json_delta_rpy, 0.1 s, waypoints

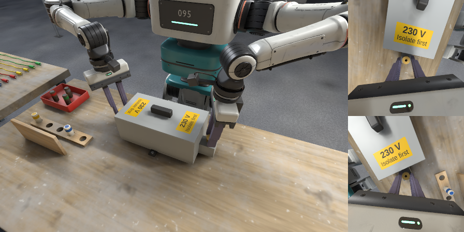R 429 -117 70, -1 11 -99, 85 -52 -6, 28. L 417 215 70, 0 -11 -99, -92 -40 4, 34. Base. Camera 807 294 521, -65 -34 -68, -45 89 -2

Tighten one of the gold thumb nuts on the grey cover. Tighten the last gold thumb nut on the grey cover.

{"right": {"position": {"x": -0.2, "y": 0.1, "z": 0.8}, "rotation": {"roll": 0.0, "pitch": -0.1, "yaw": -0.2}, "grip": 0.18}, "left": {"position": {"x": -0.6, "y": 0.0, "z": 0.4}, "rotation": {"roll": 0.0, "pitch": 0.0, "yaw": 0.3}, "grip": 0.17}}
